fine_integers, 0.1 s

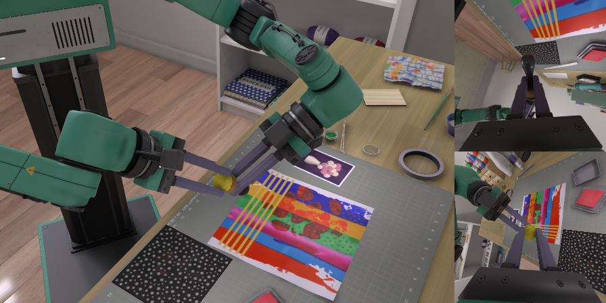R 470 204 174, -2 77 -63, 50 -54 -68, 23. L 452 234 139, 1 -80 -60, 94 22 -28, 12. Camera 957 21 679, -71 29 -65, 38 93 0
47027,20372,17424,-21870,-5993,-2550,2342,45231,23437,13881,13790,19984,-9924,1203

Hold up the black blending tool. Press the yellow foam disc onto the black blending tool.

47007,20355,17578,-21897,-6041,-2487,2300,45285,23459,13958,13754,19938,-9955,0
